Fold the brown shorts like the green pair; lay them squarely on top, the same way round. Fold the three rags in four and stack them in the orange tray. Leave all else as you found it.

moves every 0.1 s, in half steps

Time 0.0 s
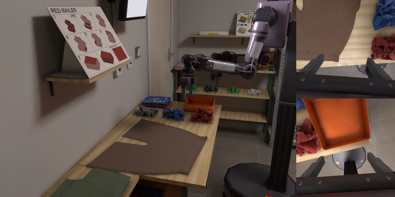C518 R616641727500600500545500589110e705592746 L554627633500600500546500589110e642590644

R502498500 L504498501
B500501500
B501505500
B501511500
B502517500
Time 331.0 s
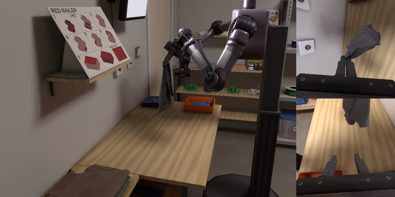C518 R552632718479571433405500530045e630538780 L521582665445582517578557475003e583592592

Le458470480
Le458468483
Le457466486
Le457462489
Le457458492
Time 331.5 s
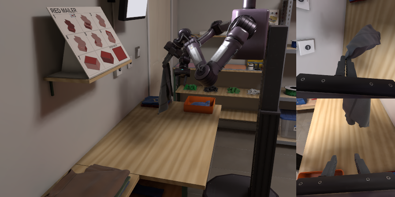C518 R552632718479571433405500530045e630538780 L521583665445582517578557475003e570582586

Le456456494
Le458454496
Le460452499
Le474466500
hold
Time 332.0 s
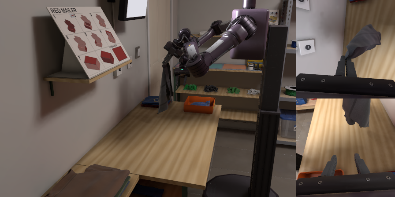C518 R552632718479571433405500530045e630538780 L521583665445582517578557475003e560570584

hold
hold
hold
L502498499498500501500
L502498499495502504500e502508506
L499498498491504505500e505510506
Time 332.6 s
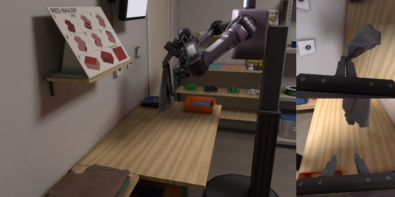C518 R552633718479571433405500530045e630538780 L521583665445582516577558474003e560570584

L499498498491506505500
L500498500489506506500e504508507
L498500501486506509500e504510507
L497498503483508511500
L497498503480510511500
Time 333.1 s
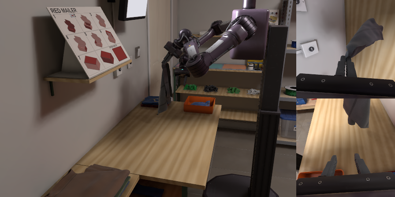C518 R552632718479571433405500530045e630538780 L520583665441580510573558464003e560570585

L494498502480510511500
L494498502478510511500
L494496502476512512500
L494496502475512513500
L495498504475512513500
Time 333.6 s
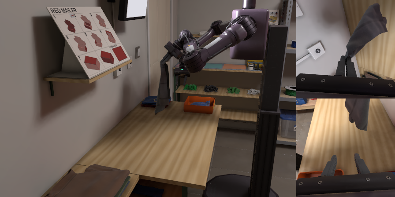C518 R552632718479571433405500530045e630538780 L517582667431573498560555442003e556564586

L494496505475514513500
L494496505475514513500
L494498505475512513500
L494498505475512513500e485472513
L494496505475512513500e485472513
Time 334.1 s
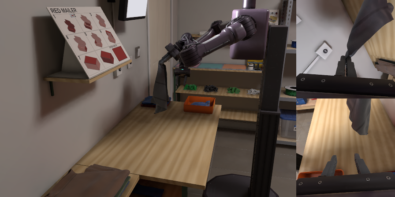C518 R552632718479571433405500530045e630538780 L515582669422561490545545423003e552557589

L493494504475512513500
L495496504475512513500
L495496504475512513500
L494496505475512513500
L494496505477512513500
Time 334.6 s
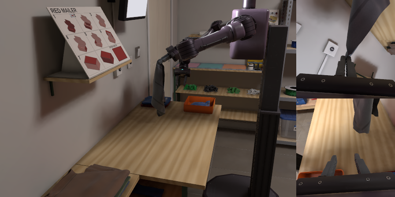C518 R552632718479571433405500530045e630538780 L513581671413547485531528409003e548550592

L497496505479510512500
L495496504479510509500
L495496504481510508500
L497496503484508508500
L497496503485506510500
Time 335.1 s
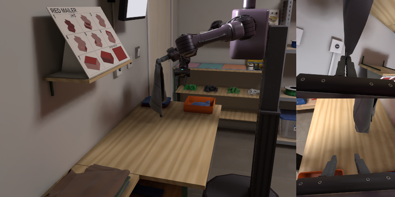C518 R552632718479571433405500530045e630538780 L511581673408536486521514403003e546545595

L500498503486506509500
L498498501487506506500
L498498501488506505500
L500496500491504505500
L500498500494504505500
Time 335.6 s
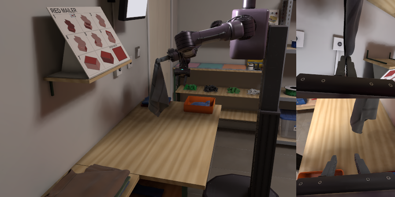C518 R552632718479571433405500530045e630538780 L510580674405528487515503401003e546541597

L500498500495502504500
hold
hold
hold
hold
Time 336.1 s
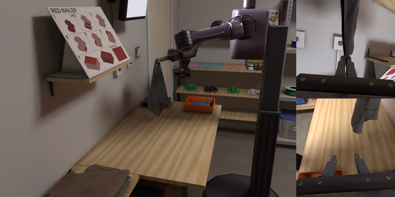C518 R552632718479571433405500530045e630538780 L510580675404526487514500401003e545540598

hold
L503498495
hold
hold
hold
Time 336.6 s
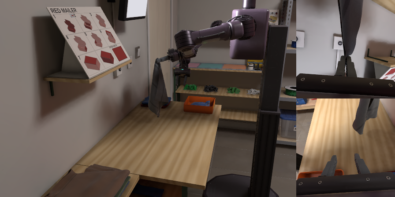C518 R552632718479571433405500530045e630538780 L510580674404526487514500401003e545540597

hold
hold
hold
hold
hold
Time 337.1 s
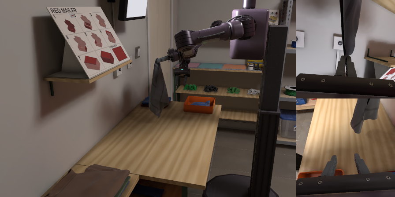C518 R552632718479571433405500530045e630538780 L510580674404526487514500401003e545540597

hold
hold
hold
hold
hold
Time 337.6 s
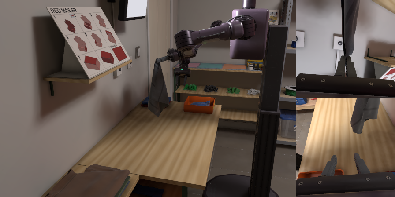C518 R552632718479571433405500530045e630538780 L510580675404526487514500401003e545540597

hold
hold
hold
hold
hold
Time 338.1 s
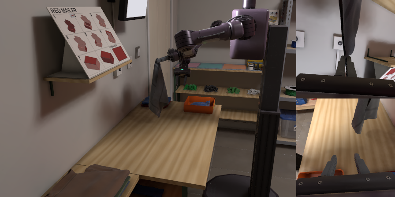C518 R552632718479571433405500530045e630538780 L510580675404526487514500401003e545540597

hold
hold
hold
hold
hold
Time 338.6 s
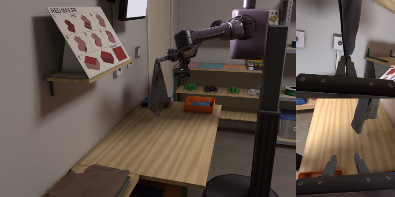C518 R552632718479571433405500530045e630538780 L510580675404526487514500401003e545540597

hold
hold
hold
hold
hold
